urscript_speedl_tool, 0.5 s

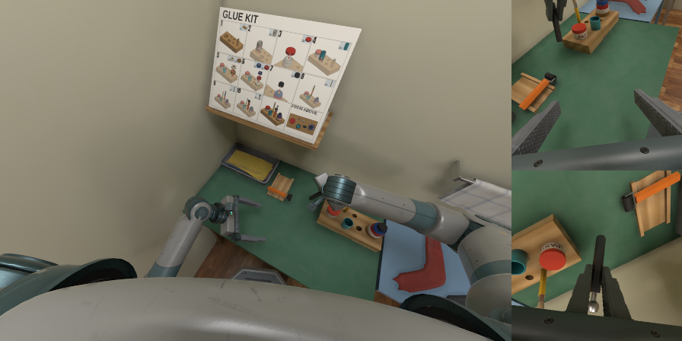R 282 650 353, 21 87 44, -48 -31 82, 17. L 16 680 238, 76 65 7, 10 0 -100, 127. Base. Head 6 54. Camera 799, 0 81 58, 100 0 0

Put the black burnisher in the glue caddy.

speedl(in_tool([-0.038, -0.073, -0.021, -0.10, -0.38, -0.55]), a=5) # right
rq_move(233) # right
speedl(in_tool([0.000, 0.000, 0.000, 0.00, 0.00, 0.00]), a=5) # left
rq_move(2) # left
set_base([0.000, 0.000, 0.000])
set_head([0.00, 0.00])
